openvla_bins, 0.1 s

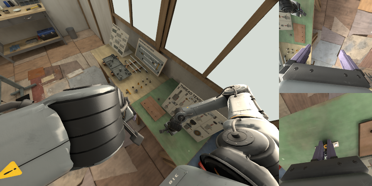R 238 316 792, 0 51 86, -51 -74 44, 15. L -70 129 376, 0 51 86, -80 52 -30, 94. Base. Camera 879, 0 -51 -86

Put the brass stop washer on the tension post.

127 128 126 128 128 128 34 128 128 128 128 128 128 255 128 128 128
